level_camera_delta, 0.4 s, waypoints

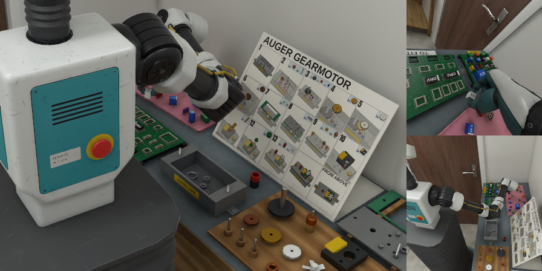R -86 972 1563, 1 100 0, -98 1 21, 5, tips 15 32 125, 15 60 126, 7 44 68, -10 41 61, -21 41 55. Base. Camera 1039, 4 58 81, 100 -6 0

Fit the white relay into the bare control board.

R453500425500428500495t501505499i501496499m500500500r500500500l500500500 B500500500
